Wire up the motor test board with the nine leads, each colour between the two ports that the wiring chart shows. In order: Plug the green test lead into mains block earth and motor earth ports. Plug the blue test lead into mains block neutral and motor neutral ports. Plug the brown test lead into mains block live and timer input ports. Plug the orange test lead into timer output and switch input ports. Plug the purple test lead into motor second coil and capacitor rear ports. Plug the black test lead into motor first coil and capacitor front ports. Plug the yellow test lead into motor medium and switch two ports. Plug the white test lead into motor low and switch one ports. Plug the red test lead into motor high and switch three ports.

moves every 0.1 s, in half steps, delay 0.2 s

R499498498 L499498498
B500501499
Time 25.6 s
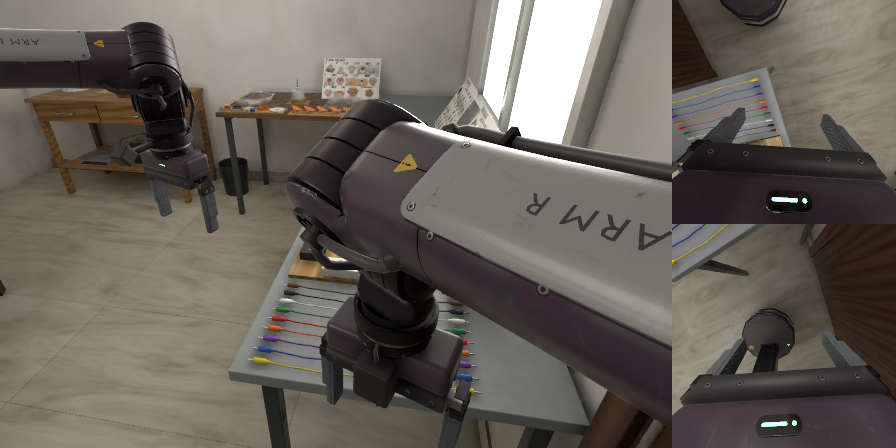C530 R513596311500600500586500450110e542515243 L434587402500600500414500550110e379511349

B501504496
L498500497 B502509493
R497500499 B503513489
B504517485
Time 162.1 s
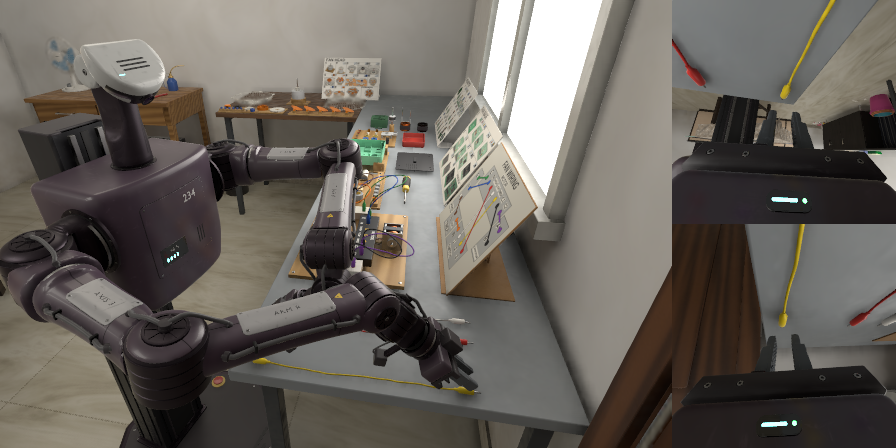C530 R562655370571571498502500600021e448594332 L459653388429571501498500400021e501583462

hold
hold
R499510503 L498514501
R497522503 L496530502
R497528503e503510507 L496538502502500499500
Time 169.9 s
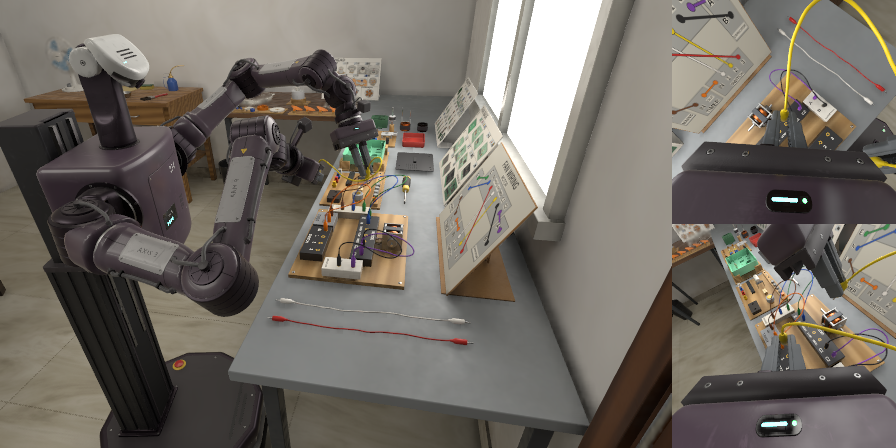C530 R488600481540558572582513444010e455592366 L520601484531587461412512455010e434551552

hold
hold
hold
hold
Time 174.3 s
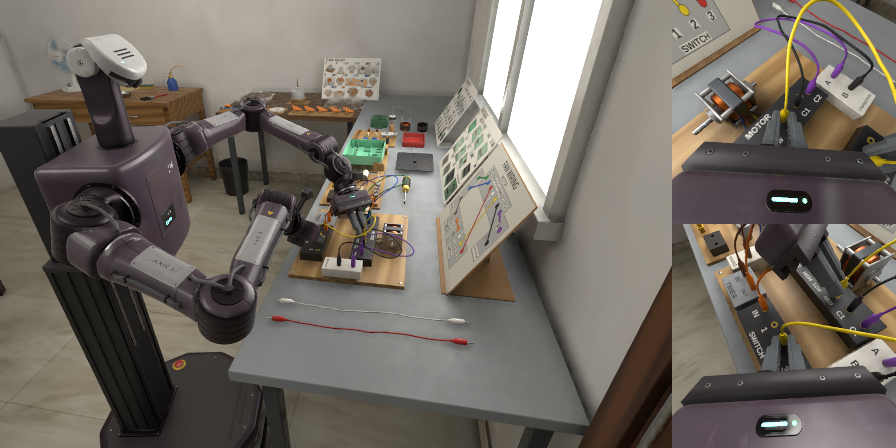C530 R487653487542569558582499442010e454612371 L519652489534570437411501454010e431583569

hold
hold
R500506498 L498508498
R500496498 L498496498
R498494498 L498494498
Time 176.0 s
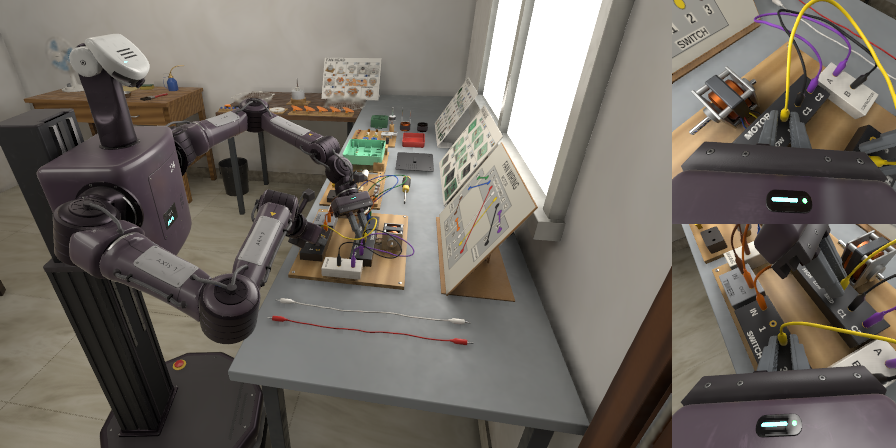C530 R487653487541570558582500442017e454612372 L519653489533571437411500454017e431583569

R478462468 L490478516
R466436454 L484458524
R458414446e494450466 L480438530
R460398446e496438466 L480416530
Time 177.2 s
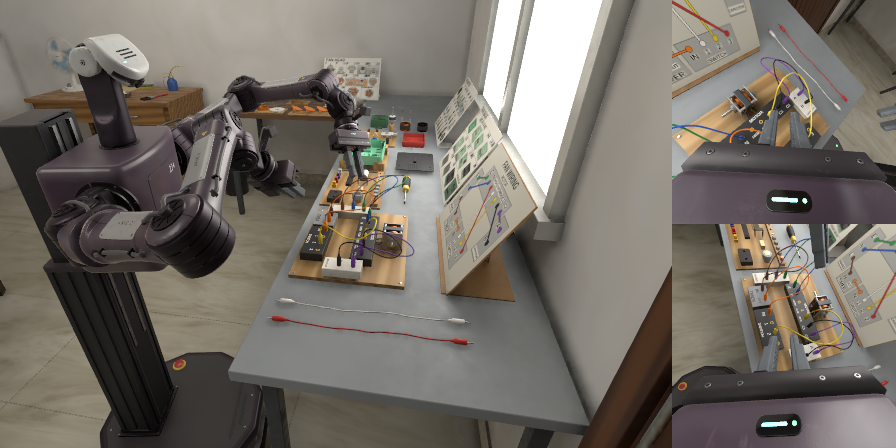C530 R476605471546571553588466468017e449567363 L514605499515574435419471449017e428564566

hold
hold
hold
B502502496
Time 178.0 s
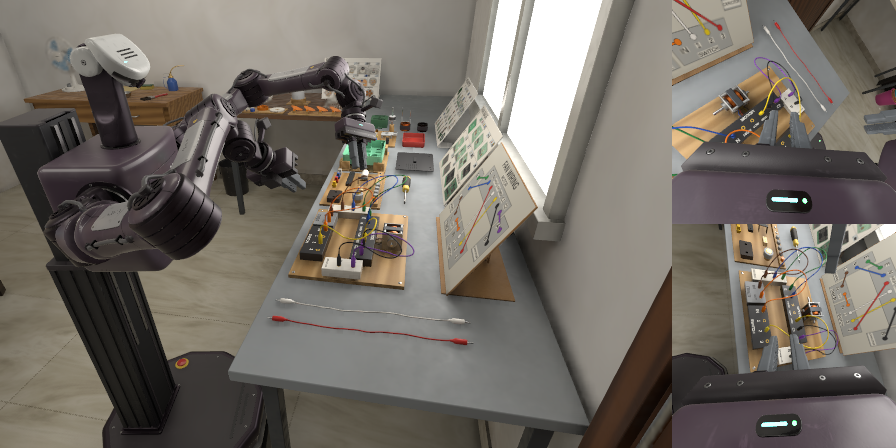C530 R480603468551571548586459469017e446563362 L520602493506575434419465453017e439561562

B530530436
B531530432
B530529433
B527527439
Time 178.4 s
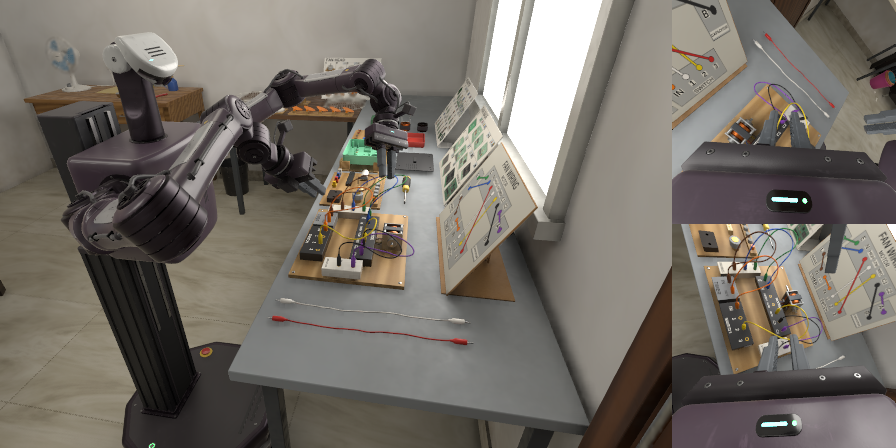C530 R493603460558571539580460455017e440563362 L537603479495575434412465467017e471561559

B523523449
B517517462
B510511477
B504504491
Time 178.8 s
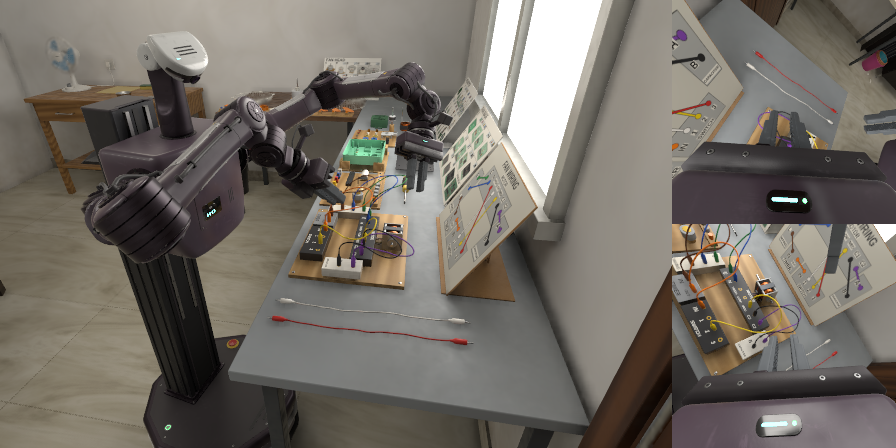C530 R503603450564571529571460443017e434563361 L549603461484575436408465482017e496561552

hold
L495496498
hold
hold
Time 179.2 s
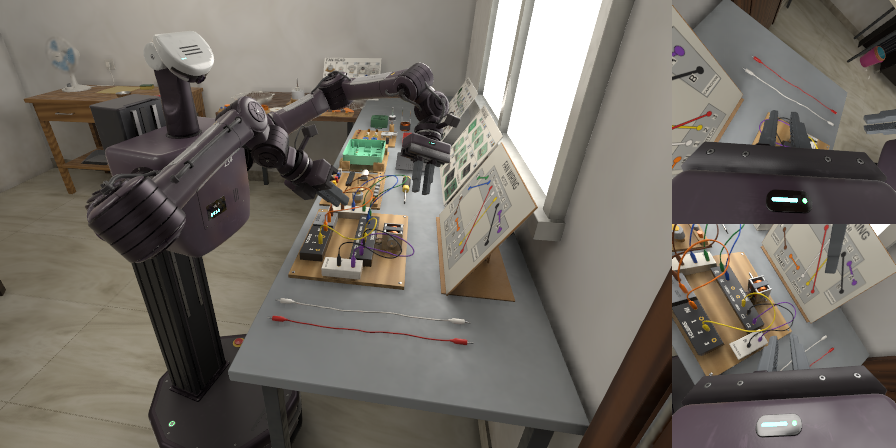C530 R503603449565571528570459442017e434563361 L549602459483575436408465483017e499561551

hold
hold
hold
hold
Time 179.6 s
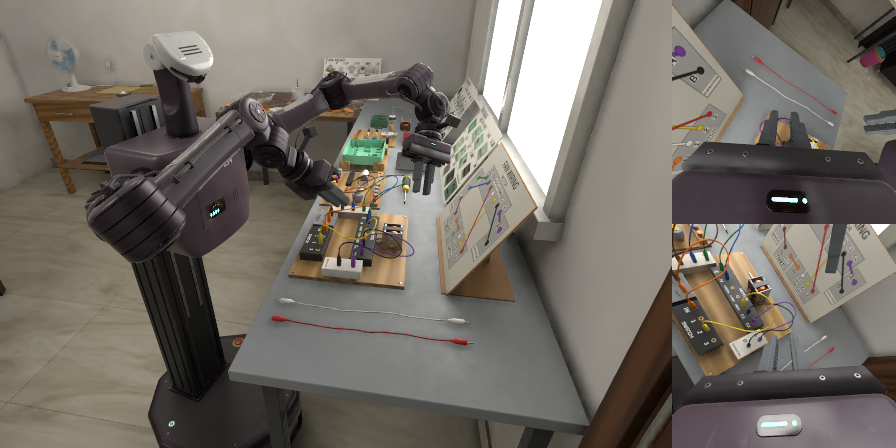C530 R503603449564571528570460442017e434563362 L550602459483575436408465483017e499561550

hold
R495500489492488493504 L495498498502496505504
R492500477485476485500 L489498496504494514500
R489498466478468479500 L482498495506492519500
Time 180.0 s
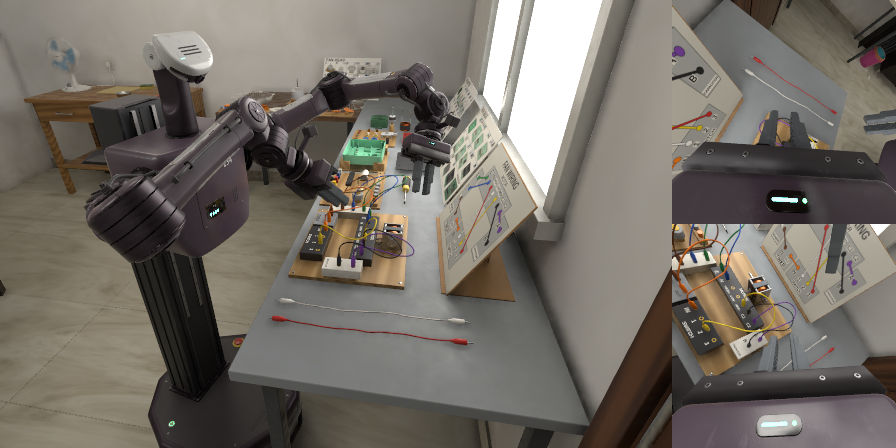C530 R503603449565570529572456445017e433564360 L550602460483575436409463482017e499561550

R489498457471462476500 L476500495509488525500
R493498446468460473500 L468500497510488526500
R501498438468460473500 L461498500511488526500e498488490
R509498428465462472500 L447498504513488525500e493486503
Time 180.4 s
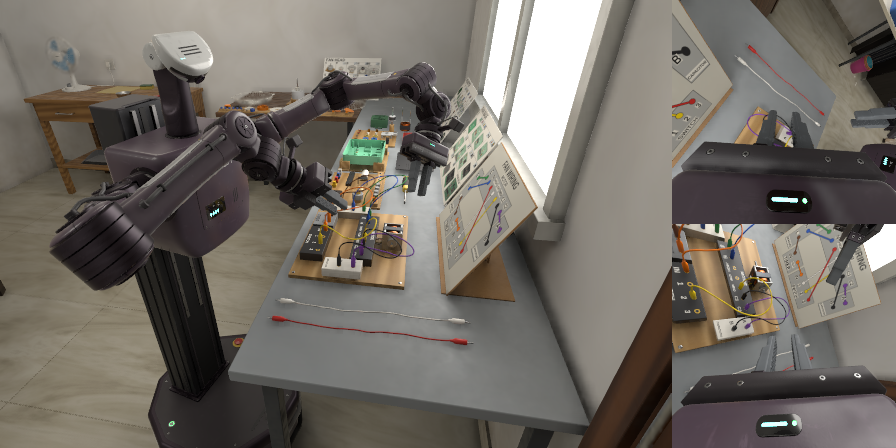C530 R502603437569564534572433481021e421570352 L544602459473575439420448471021e500560547

R520500419465464470500 L433498506516486526500e490490513
R538500413463466471500 L416500509519486527500e486494524
R556504409461468472500 L402500511519486527500e485500531
R576514415460470474500 L390504508520486526500e489510534
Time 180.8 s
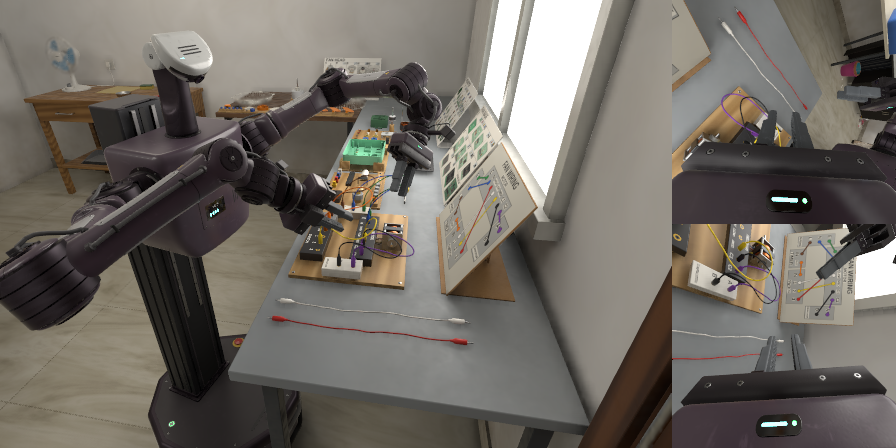C530 R507603422572559537558420515021e406578345 L531602460466576445433439458021e497558551

R591524424460472474500 L379510504523486527500
R602534439461476476500 L377522498525488526500
R607544456460480479500e566504514 L379532489524488524500
R610552477459482481500e580500523 L383544478526486523500
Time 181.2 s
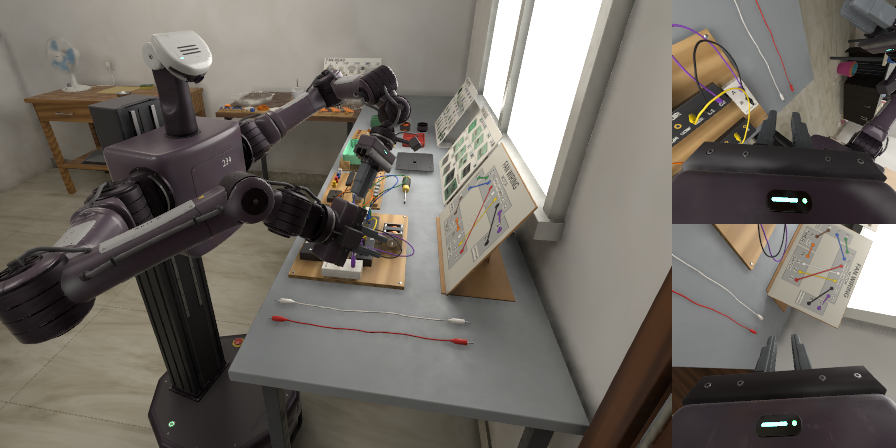C530 R527608405575555536535420549021e409582345 L505605460456577453451436441021e495562559

R610556492460482483500e592500533 L389554468530486524500
R604564512459484486500 L399562455532486523500
R596568527458486488500 L409570444534484522500
R582574542455488492500 L425578435538484522500
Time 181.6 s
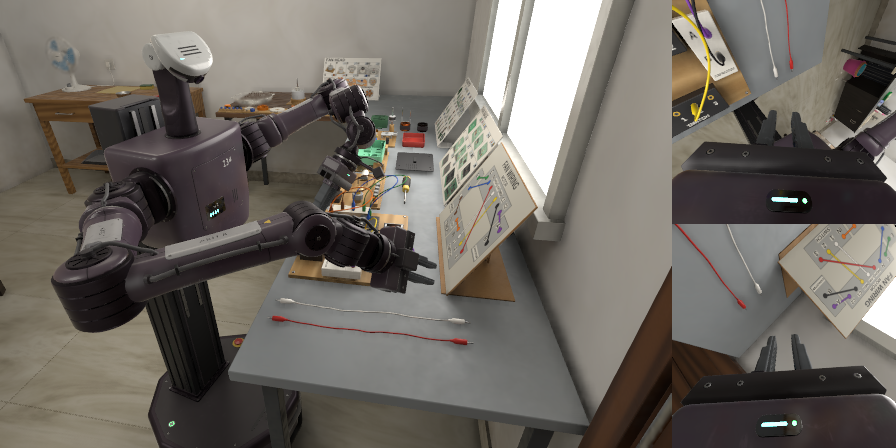C530 R552622402578556529517436575021e428582352 L482617453447577465470445423021e501568553

R569578550450488496500 L438586431541482523500
R551580550448486501500 L456588436545480522500
R534576546448486506500 L472586447548482520500
R515564533453486508500 L484576465545484517500
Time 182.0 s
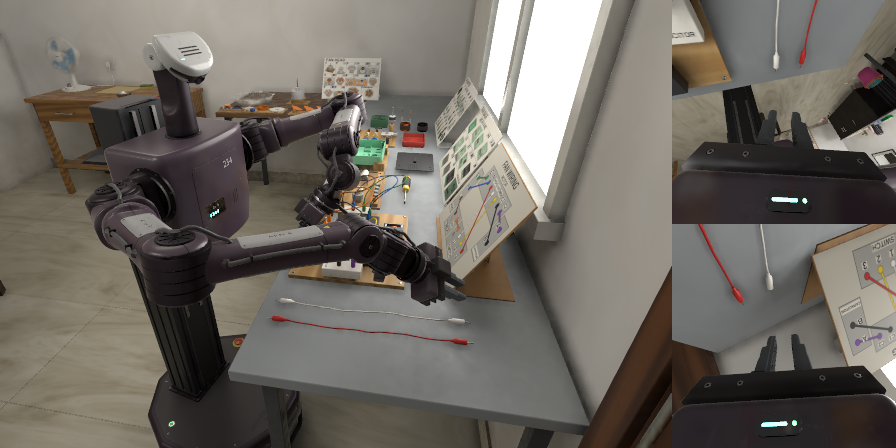C530 R568639411577562516507467594021e447583366 L469635438437576482489469406021e509574528

R504554518460488509500 L493564484539486513500
R500544509471492509500 L496552495526490508500
R496536506483494506500 L497542499515494504500
R497520503493496503500 L499524503
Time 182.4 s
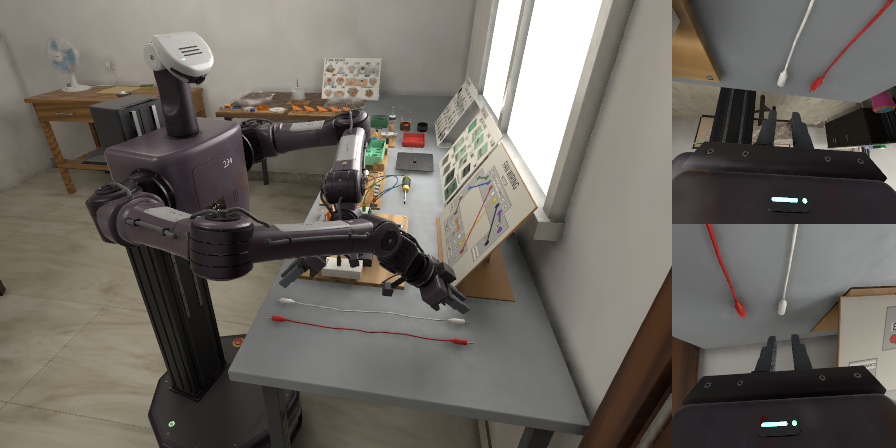C530 R570652415572570503499497600021e456583378 L467650433430571497501497400021e509581511

hold
hold
hold
hold
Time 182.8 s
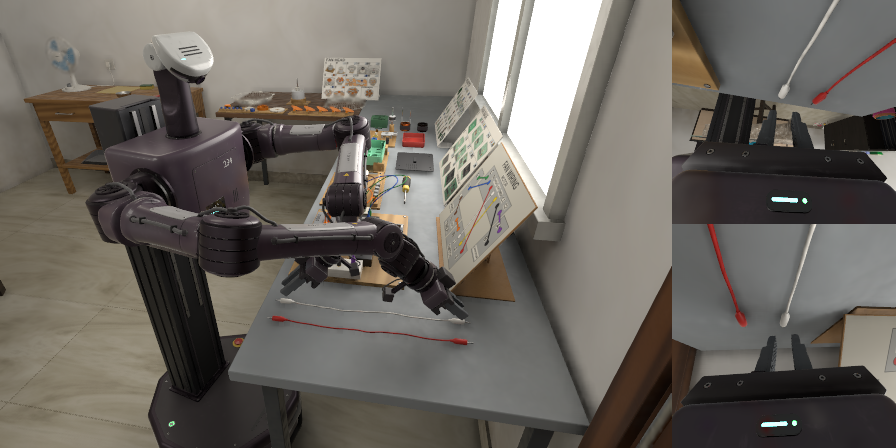C530 R570655415571571502497500600021e457584379 L467653434429570498502500400021e509582509

R497510503500502500500 L496514502
R496522506 L495530504
R496528506 L497536503
R497524503497500499500 L499534503
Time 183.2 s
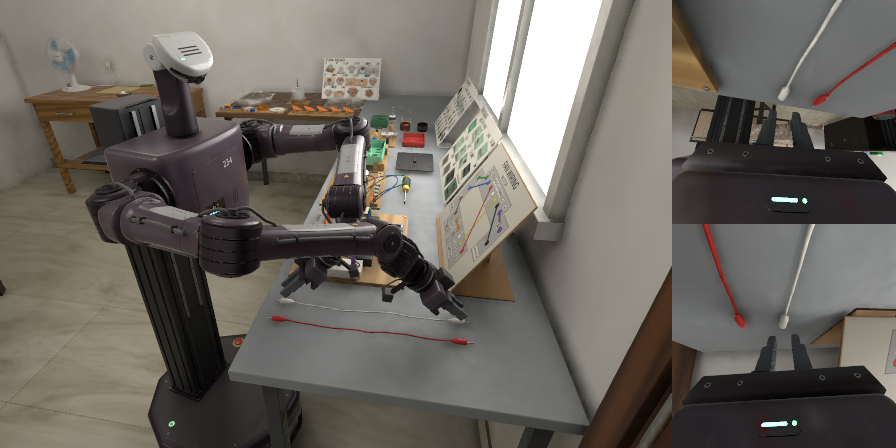C530 R570658416571571502498500600021e457585380 L467656434429571499502500400021e510584509

R496520502 L496528502
R496514502500500500500 L498520501
L498510501
R498502501
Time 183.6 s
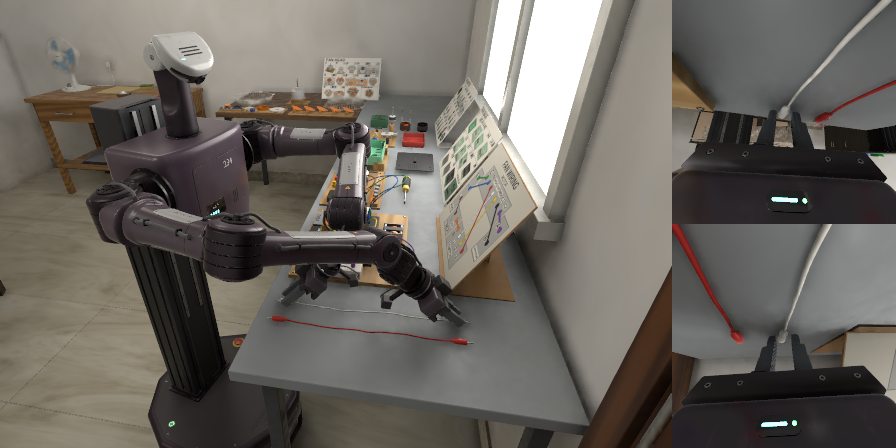C530 R570663416571571501498501600021e458587381 L467663434429571498502500400021e510587508

R498500501500500500479 L498502501499500498479
hold
hold
L497502499500498500500
hold
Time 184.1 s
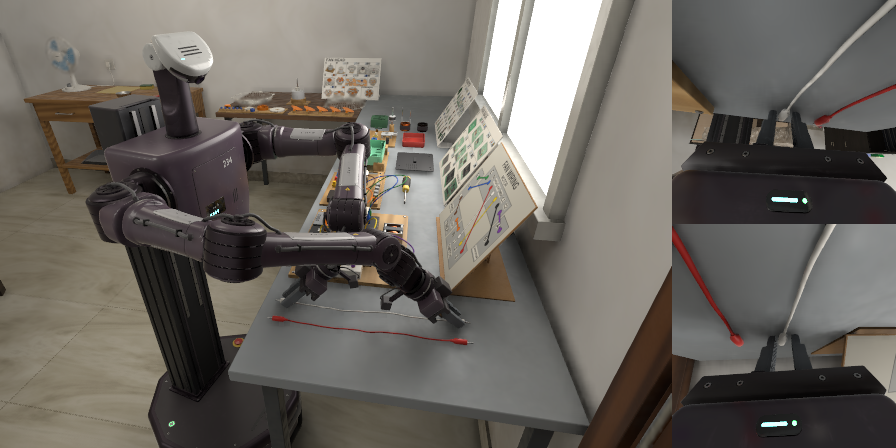C530 R570663416571571501498501600021e458588381 L467663434429571498502500400011e510587508

hold
hold
hold
R499478498509506500500e501490502 L498472501492502493500e499474512
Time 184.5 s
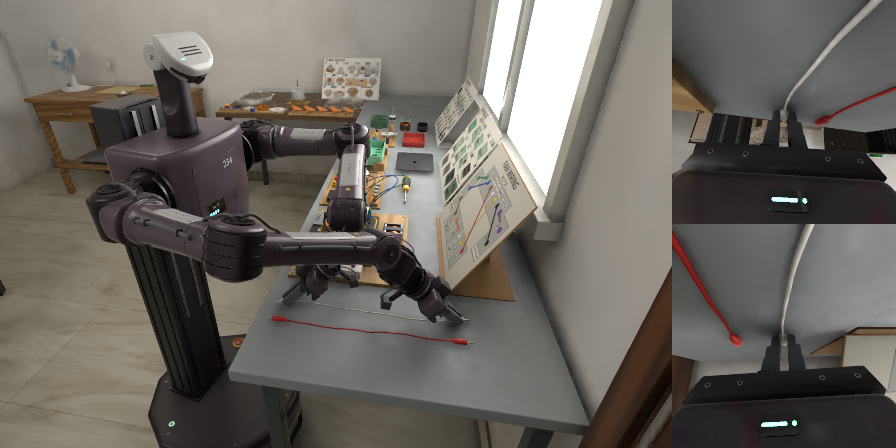C530 R570663417571571501498500600010e458588381 L467663434429571498503500400010e510587508

R498458496518514501500 L499444503485506485500e506460532
R496444495529522502500 L500428511474508477500e502456554
R492444493542530505500 L505428522465512470500e501456576
R490440487547532507500 L515426533460514465500e492450589
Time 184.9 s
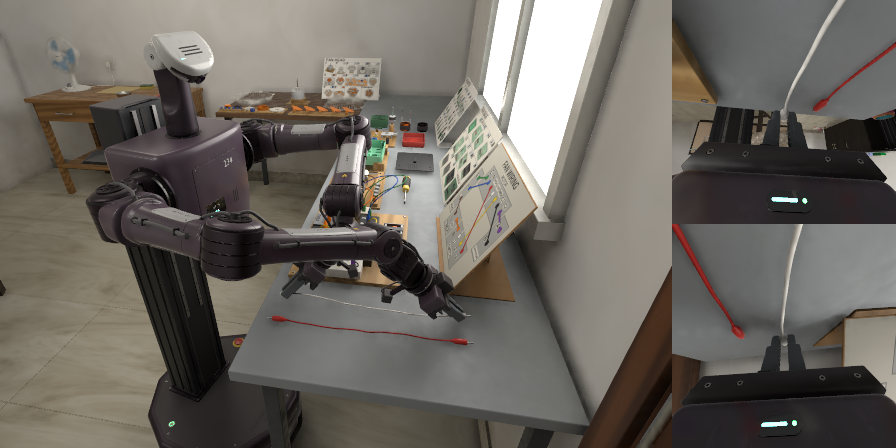C530 R570656415570571504508487599010e457585378 L467653435437577492498489401010e510580516

R485440481547534507500 L521424541462514464500
R479438477545534508500 L530420548465514465500
R474434477545534508500 L540418554467514465500
R467432480546534510500 L550418557468514464500
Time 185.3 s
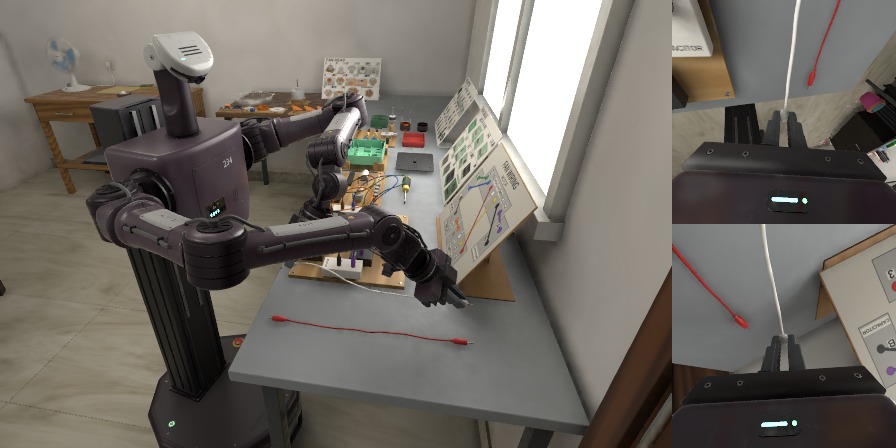C530 R567643412568573512534455583010e452585372 L472636444458587473482463409010e506570538

R458430484544534511500 L560420556471514465500
R449430490543534513500 L574422552474514466500
R443430499543534513500 L585424547476512467500
R437432511543534513500 L592430540481512467500
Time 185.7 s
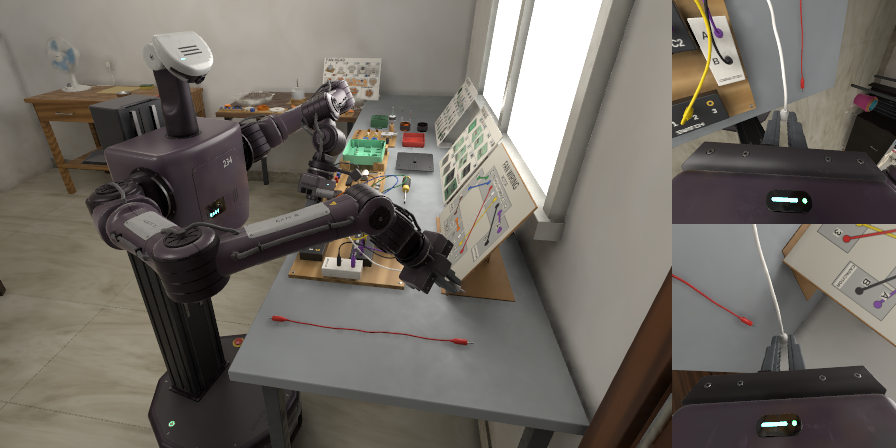C530 R558627408566573519557436551010e445583364 L486619456479587456460451422010e496568562

R433436521544534515500e470490478 L600438532483510468500e474500534
R431440533544534515500 L606448522484508470500e481498522
R432442544542536516500 L612458515486506469500
R437448555543536518500 L611470507489506470500
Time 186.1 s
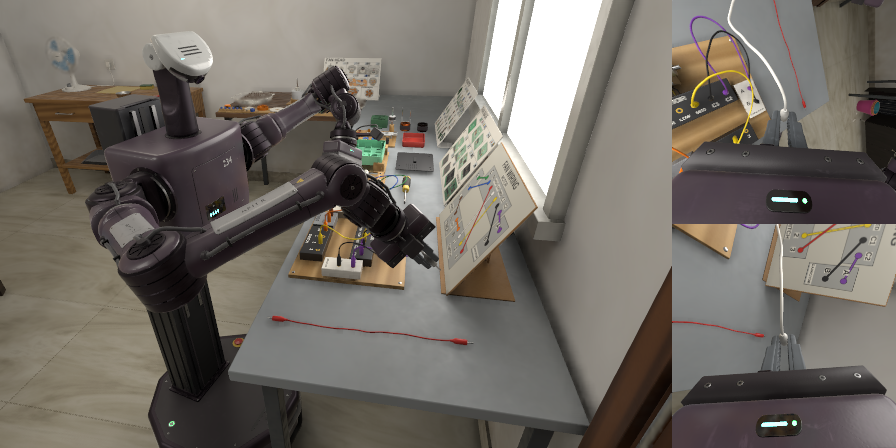C530 R544613412564572526573432511010e437582358 L508605464496583445443453433010e489569571

R443454563543534518500 L607482500494504472500
R451464568541534519500 L601492496497502473500
R459470571541536519500e512480512 L593498491499502474500
R469480573539536520500e515478515 L584500491503500477500
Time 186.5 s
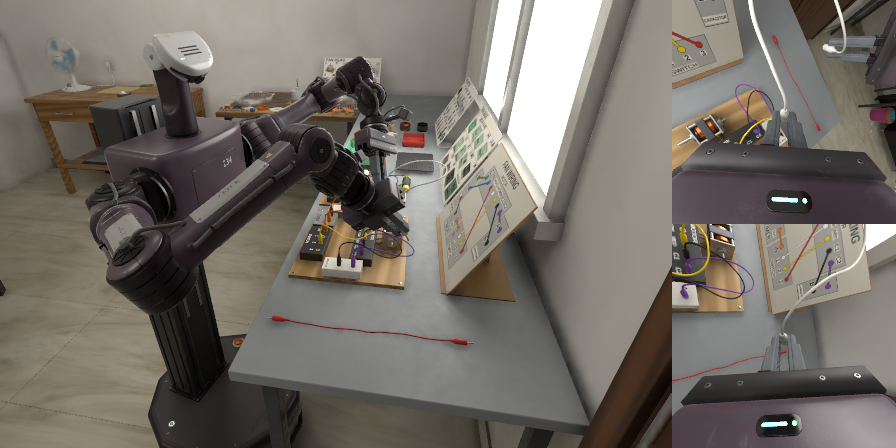C530 R530603427562572533578449465010e437581358 L534600465513579440430465438010e490568569

R477488572540536521500e524492520 L576500492505500478500
R488494567542536521500 L565500493508500479500
R496498559542536521500e525500522 L554502493511498480500
R501500552540536521500e520492520 L544500496515498480500
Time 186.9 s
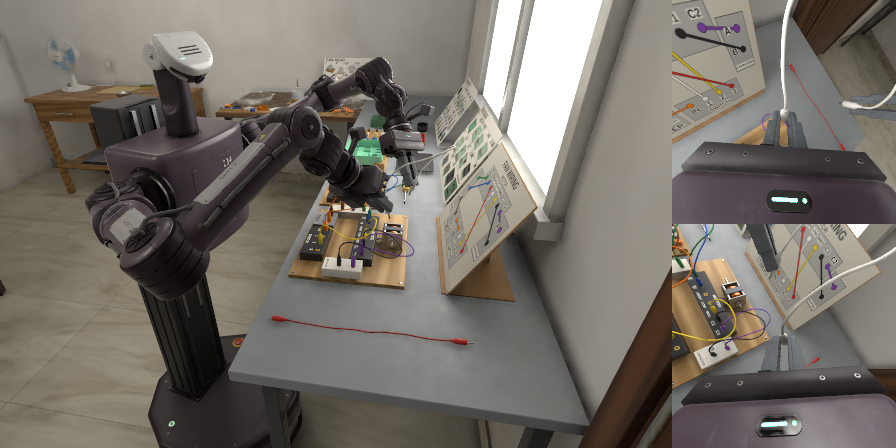C530 R527600442560570538570477432010e442579362 L550600464525579444425479437010e493566564

R504498544539536520500 L535498500517498479500e507474471
R507498534538536520500 L525498502518498481500
R509498529535532519500 L519498503518498486500
R508498523529526516500 L514498502517500488500
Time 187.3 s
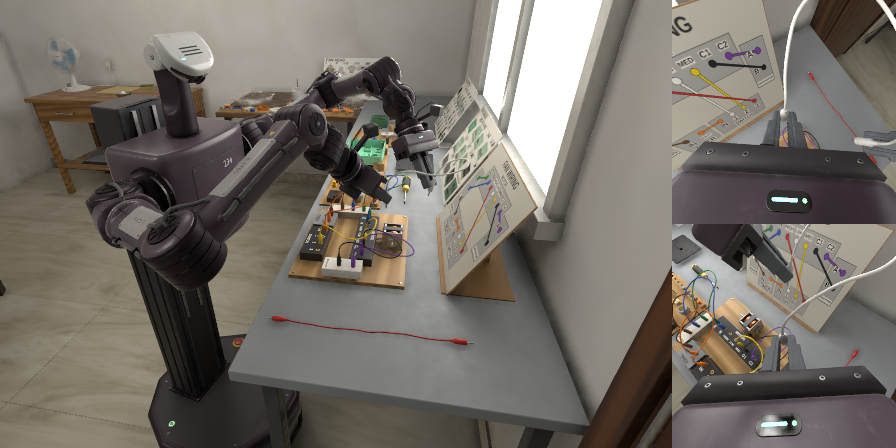C530 R528600450560569541552506415010e446579367 L558600464536581453424496435010e495561558

R507500515523520512500 L508498503514500492500
R501498508511512506500 L503498501508498494500
hold
L496498500500500500500
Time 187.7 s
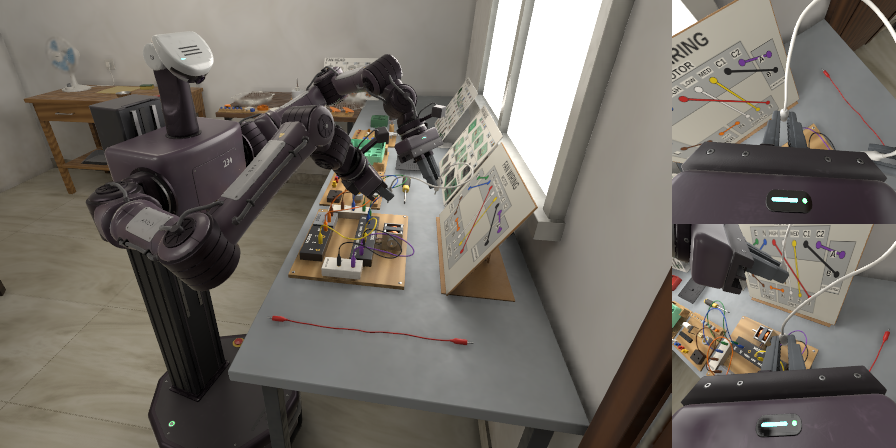C530 R530600454560568543537525410010e449581369 L560600465542582462425508435010e495558554

R497498499500500500500
hold
hold
hold
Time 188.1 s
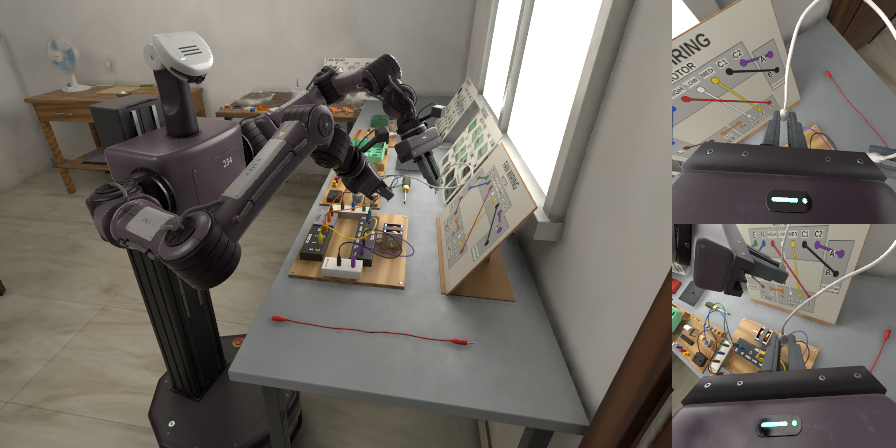C530 R530600454560568543536525410010e449581369 L560600465542582462425508435010e495558554

hold
B495504497
B487510492
B478517486
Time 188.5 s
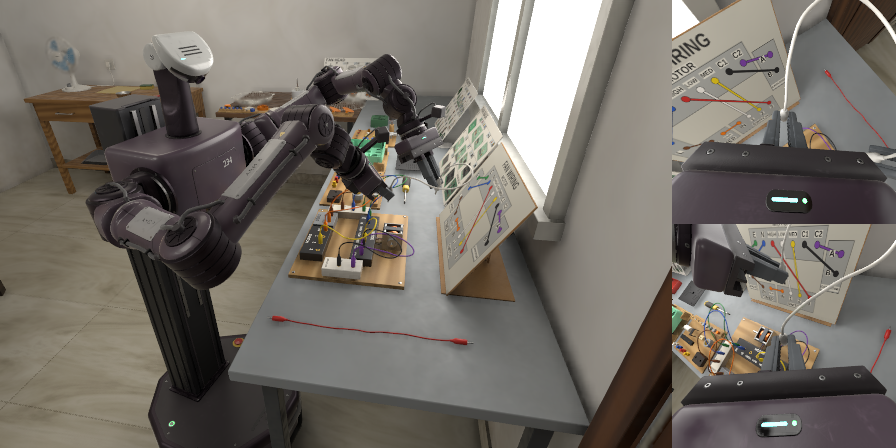C530 R530600454560568543536525410010e448580370 L560601465541583462424508435010e495558555

B470524481
B463530476
B458534472
B454537469
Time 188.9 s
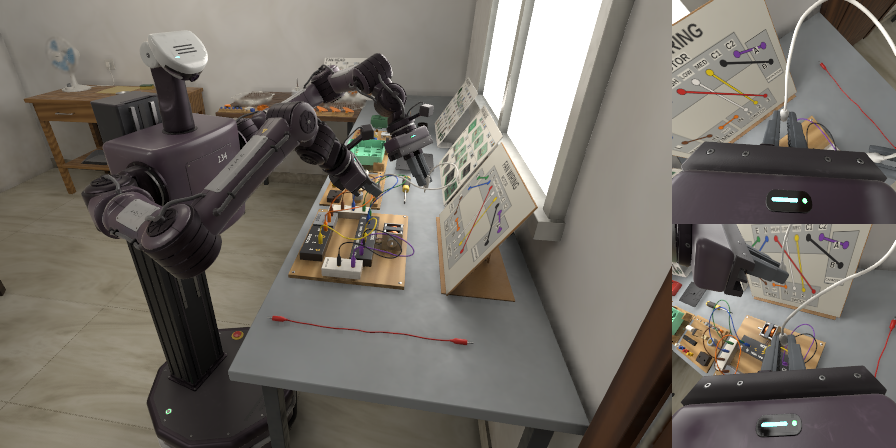C530 R520600461562568539531525408010e435580381 L551600470539582459421508439010e492558564

B451540468
B450541467
B451540467
B453539469
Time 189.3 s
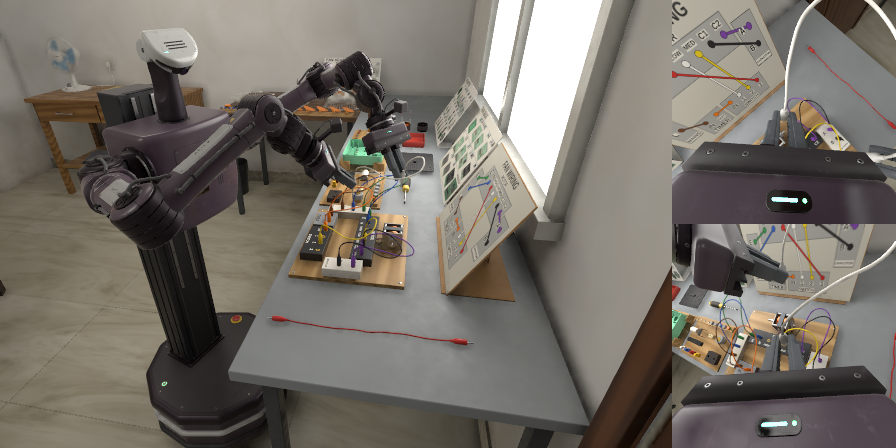C530 R506600474566568533522525406010e412580402 L537600479535582456415508447010e487558578

B457536472
B462531475
B468525479
R496500495 B476519484
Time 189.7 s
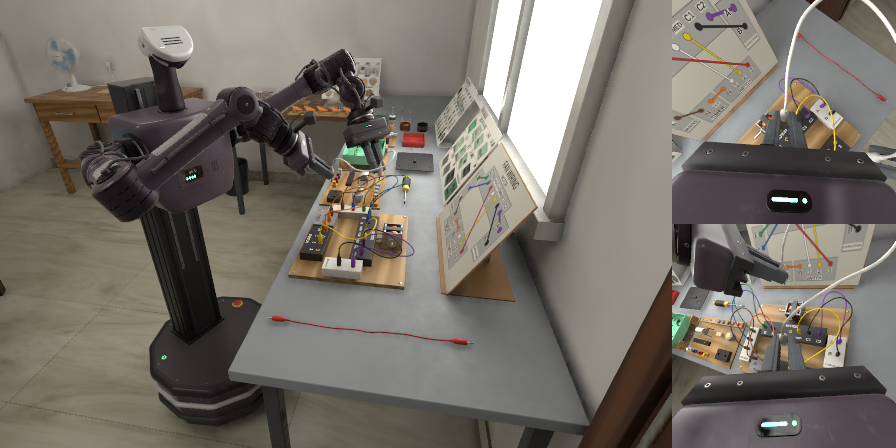C530 R494600487568568527513525404010e394581424 L526600490531582452411508455010e485558592

B484513489
B493506495
hold
hold
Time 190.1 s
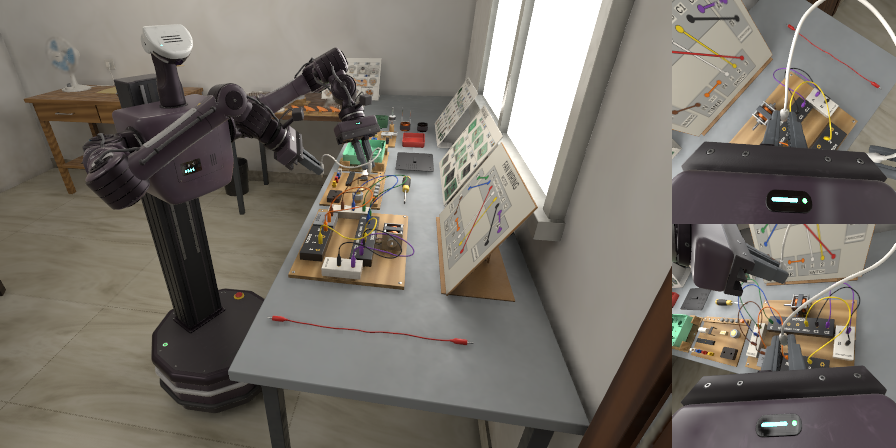C530 R489600492569568524510525404010e388581432 L521600494529582451409508458010e484558597

hold
hold
hold
hold
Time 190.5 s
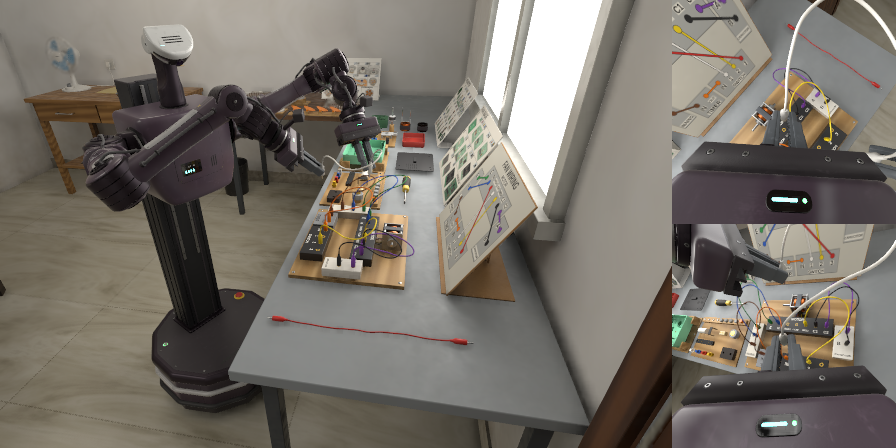C530 R489600491569568525510525404010e388581432 L521600493529582452409508458010e484558597

hold
hold
hold
hold
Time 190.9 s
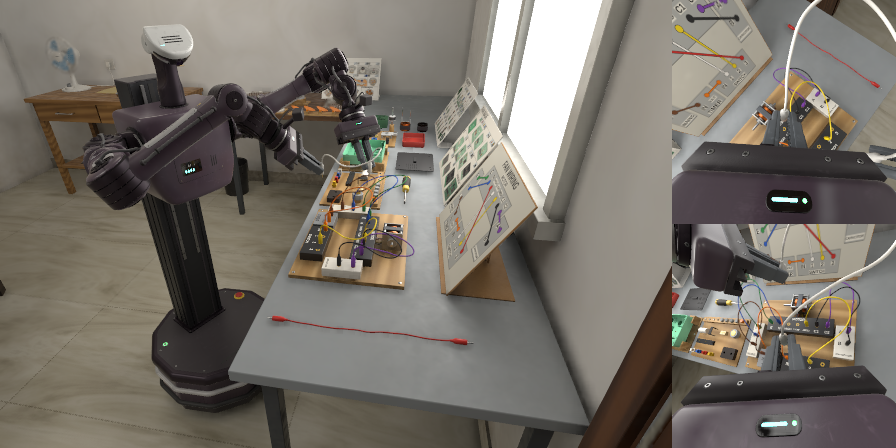C530 R489600492569568525510525404010e388581432 L521600493529582452409508458010e484558597

hold
hold
R495532504 L497530503
R495568507497500500500 L496566508497500500500
R496596514483500499500 L497596515486500499500
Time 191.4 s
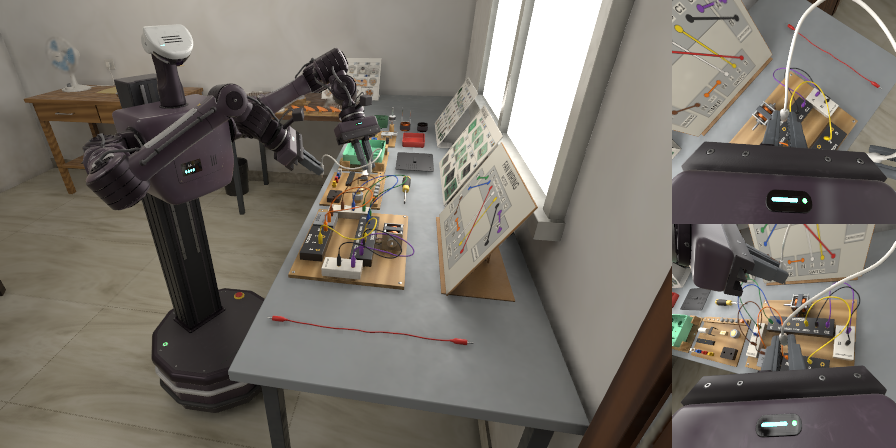C530 R489601492570568524510525404010e388582432 L521601493529582451409508458010e484559598

R494608521470500499500 L495610522476500499500
R494608524469500497500e520524512 L494608521473502499500
R495598515473500499500 L493596514476502499500
R493578504484500500500 L494578505486500499500
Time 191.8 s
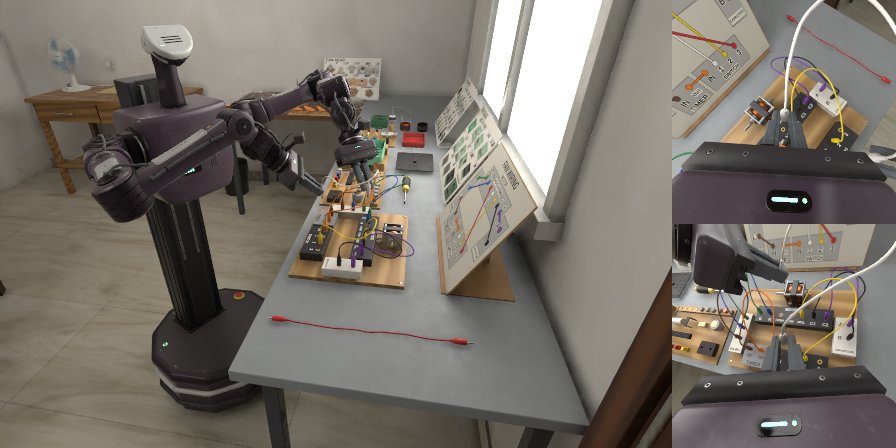C530 R489623495570570514510510401010e391589433 L521623497530576442409503458010e485574612

R493558498494500500500 L496558501494500500500
R496530495 L496530498
R497508500
hold
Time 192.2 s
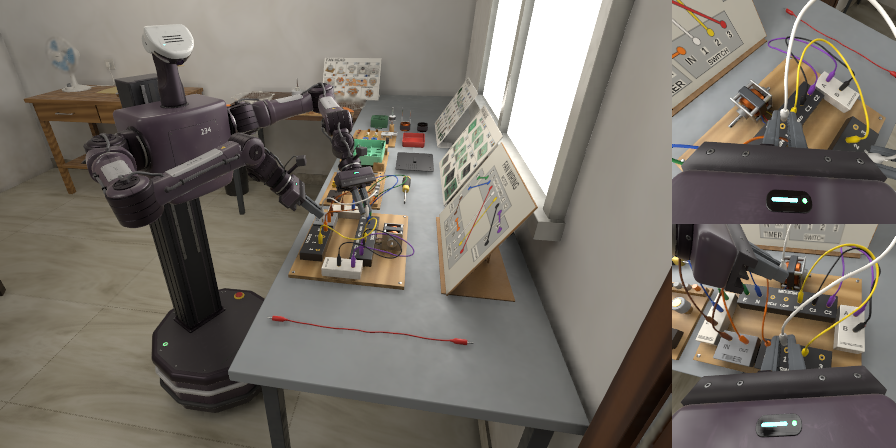C530 R488639496570571507510500401010e391594434 L520639498530571436409500458010e485581616

hold
hold
hold
R497496497 L497498497
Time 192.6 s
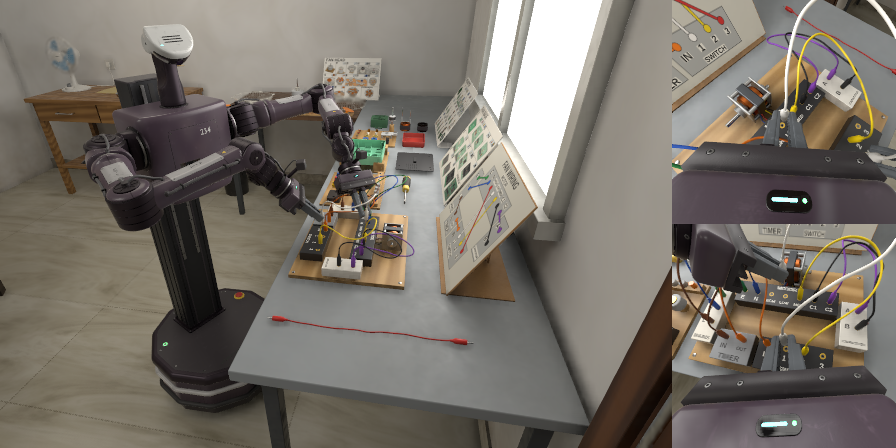C530 R488639496570571507510500401010e392595434 L520639498530570435409500458010e485581616

hold
hold
hold
hold
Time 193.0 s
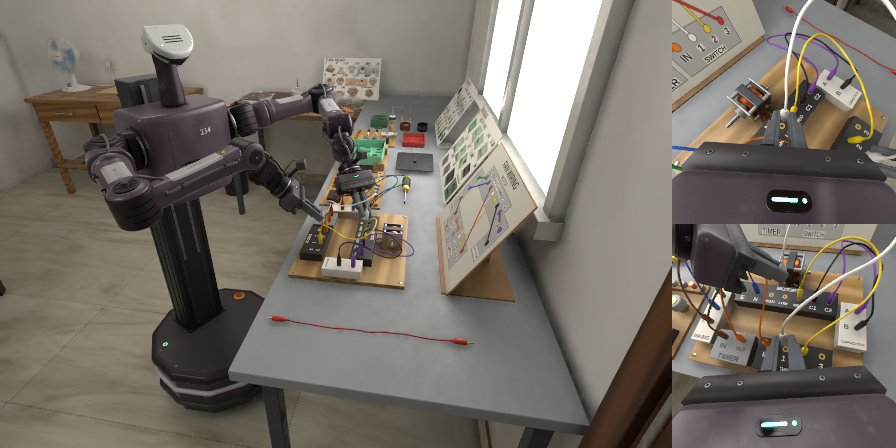C530 R488639496570571507510500401010e391594434 L520639498530571436409500458010e485581616

hold
R498518501 L497516500e502494493
R498536501 L498534501e504502492
R500536500 L499534498
R499526498 L497526500
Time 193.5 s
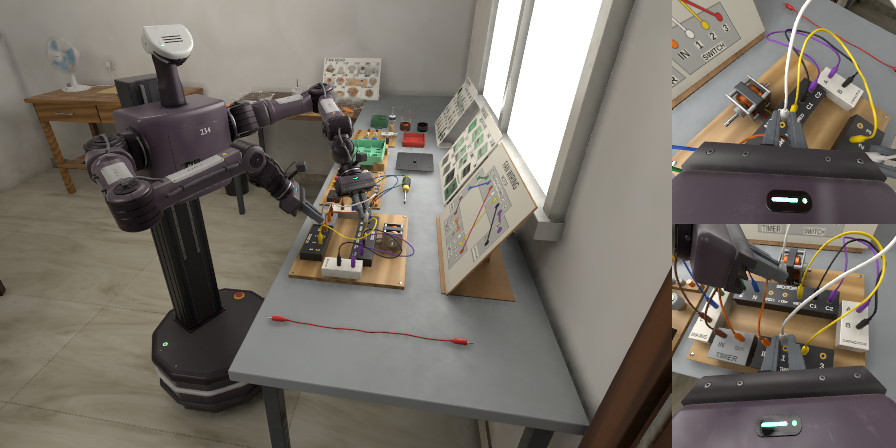C530 R488643496570571507510500401010e391597434 L521643498530571436409500458010e485581615

R496518501 L496518501
R496512501 L496512501
R497510500 L497510500
R497510500 L500510500
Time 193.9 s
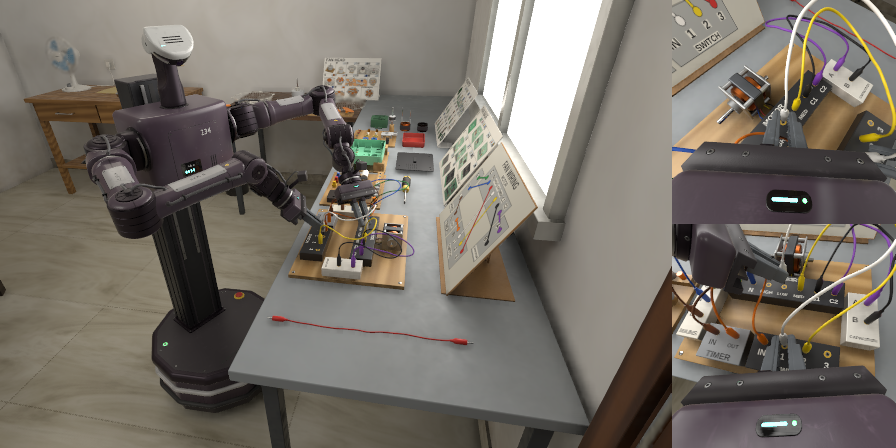C530 R488648496570571507510500400010e391599434 L520648498529571436409500458010e485583615

R497510500 L497510500
R497510500 L497508500
hold
hold
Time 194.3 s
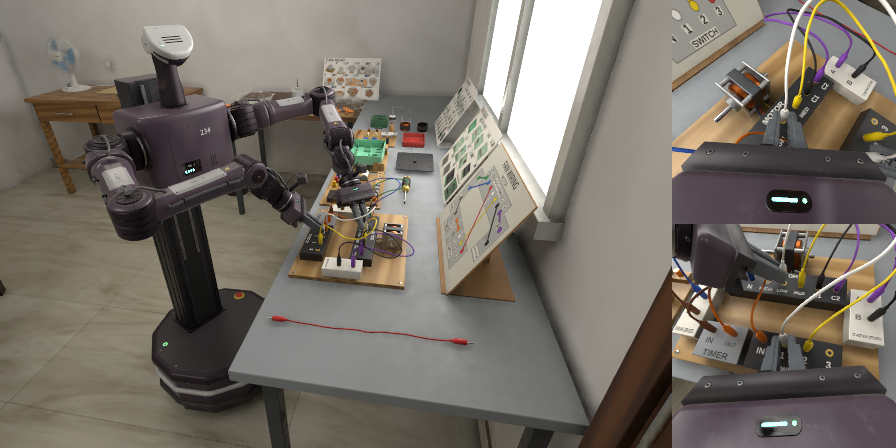C530 R488650496571570507510500400010e390601434 L520650498530570435409500458010e485583615

L499504498
hold
R497506500 L497504500
R497512500e499498496 L497508500
R497516500 L497514500
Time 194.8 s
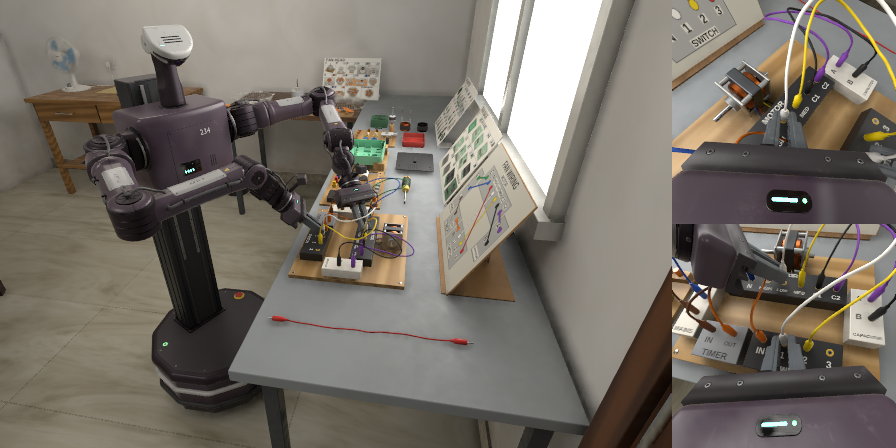C530 R488650496571570507510500400010e390601434 L520650498530570435409500458010e485584615

R497516500500500500500 L499518498
R499522498 L499520498
R499526498 L499522498
R499528498 L499526498
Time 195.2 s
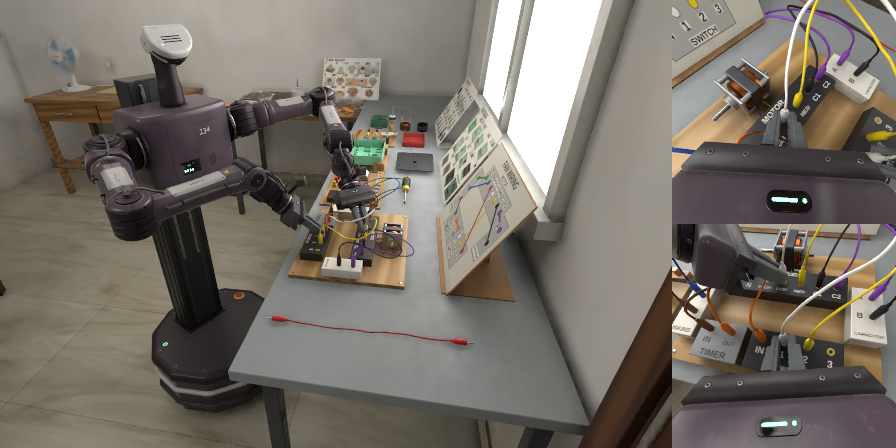C530 R488651496572569507510499400010e389601433 L520651498530570435409500458010e486584615

hold
hold
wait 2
R499508498 L498506501
R499498498 L498496501
